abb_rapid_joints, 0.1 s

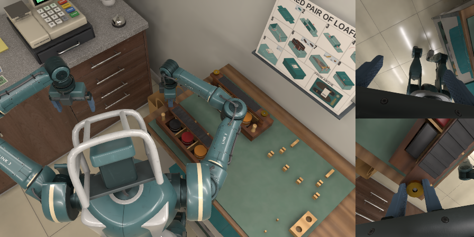R joints 95 27 -88 82 -86 95 -36, 521 -122 157, 0 0 -100, -100 -1 0, 28. L joints 149 48 -116 109 131 -98 54, 356 216 345, 0 0 -100, 0 -100 0, 110. Torso joints 389. Base. Camera -295 -151 1254, 55 0 -83, -1 -100 0
T_ROB_R: MoveAbsJ [94.8,27.4,-87.9,81.9,-86.3,95.1,-35.8], vmax, fine, tool0;
T_ROB_R: g_MoveTo 28.2;
T_ROB_L: MoveAbsJ [148.8,48.1,-116.5,108.6,131.0,-97.9,54.4], vmax, fine, tool0;
T_ROB_L: g_MoveTo 110.0;
Set_torso [388.7];
Set_base [0.0,0.0,0.0];

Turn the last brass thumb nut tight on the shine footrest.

T_ROB_R: MoveAbsJ [94.9,27.3,-88.0,81.7,-86.3,94.5,-8.2], vmax, fine, tool0;
T_ROB_R: g_MoveTo 0.0;
T_ROB_L: MoveAbsJ [148.7,48.0,-116.5,108.6,131.0,-97.9,54.3], vmax, fine, tool0;
Set_base [0.1,0.1,0.0];
